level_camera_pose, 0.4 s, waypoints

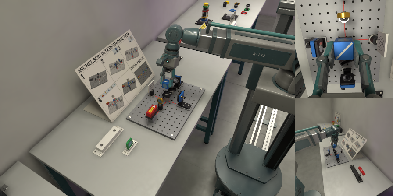R 54 658 807, -16 96 -25, -84 0 54, 31. Base. Camera 800, -4 68 73, 100 6 0
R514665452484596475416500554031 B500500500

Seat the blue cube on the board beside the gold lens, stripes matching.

R515675455485596475414500552021
